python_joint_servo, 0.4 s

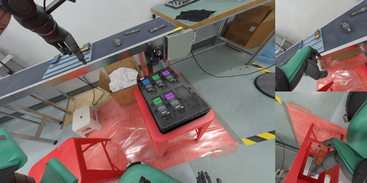R joints -23 16 -10 96 -25 19 -153, 315 -164 330, 92 38 10, 5 14 -99, 96, tips 15 -12 123, 21 106 124, 4 106 125, -13 107 122, -28 104 102. L joints 103 95 -47 125 69 -105 77, 495 442 817, -1 -2 -100, -57 -82 2, 34, tips 15 -13 124, 15 -80 125, 6 -44 74, -10 -40 66, -21 -39 59. Torso joints 8. Base. Head 28 26. Camera 296 40 981, 46 42 -78, 41 -88 -24
right.servo_j([-0.406, 0.272, -0.173, 1.683, -0.433, 0.332, -2.664])
right.gripper.move(0.096)
right.move_thumb(0.015, -0.012, 0.123)
right.move_index(0.021, 0.106, 0.124)
right.move_middle(0.004, 0.106, 0.125)
right.move_ring(-0.013, 0.107, 0.122)
right.move_little(-0.028, 0.104, 0.102)
left.servo_j([1.791, 1.661, -0.819, 2.177, 1.207, -1.825, 1.346])
left.gripper.move(0.034)
left.move_thumb(0.015, -0.013, 0.124)
left.move_index(0.015, -0.080, 0.125)
left.move_middle(0.006, -0.044, 0.074)
left.move_ring(-0.010, -0.040, 0.066)
left.move_little(-0.021, -0.039, 0.059)
torso.move(0.008)
base.move(0.000, 0.000, 0.000)
head.move(0.489, 0.452)

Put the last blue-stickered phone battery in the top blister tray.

right.servo_j([-0.404, 0.271, -0.174, 1.679, -0.433, 0.332, -2.664])
left.servo_j([1.817, 1.725, -0.936, 1.916, 1.058, -1.783, 1.604])
left.move_thumb(0.016, -0.013, 0.124)
left.move_index(0.016, -0.080, 0.125)
